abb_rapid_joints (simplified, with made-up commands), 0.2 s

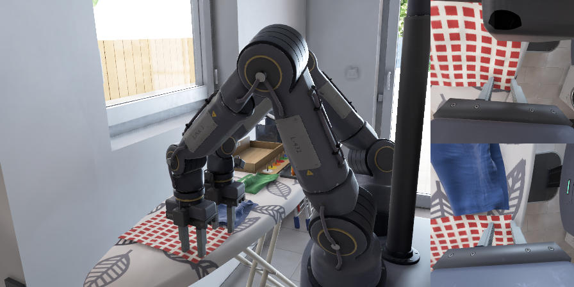R joints -39 50 13 90 -27 60 -23, 373 123 941, 0 0 -100, -100 1 0, 36. L joints 2 16 0 117 -27 50 -77, 382 248 940, 0 0 -100, -100 7 0, 36. Torso joints 511. Base. Camera -66 877 1399, 49 -83 -26, -86 -50 -5
T_ROB_R: MoveAbsJ [-38.8,49.8,12.9,90.0,-27.0,59.6,-23.0], v10, fine, tool0;
T_ROB_R: g_MoveTo 35.5;
T_ROB_L: MoveAbsJ [1.6,16.0,0.3,117.1,-26.9,49.7,-77.0], v10, fine, tool0;
T_ROB_L: g_MoveTo 36.3;
Set_torso [510.8];
Set_base [0.0,0.0,0.0];

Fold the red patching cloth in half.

T_ROB_R: MoveAbsJ [-38.7,49.9,12.8,90.3,-27.1,59.1,-22.9], v20, fine, tool0;
T_ROB_L: MoveAbsJ [1.7,16.2,0.2,117.4,-27.1,49.1,-76.8], v20, fine, tool0;
Set_base [0.0,-0.1,0.0];
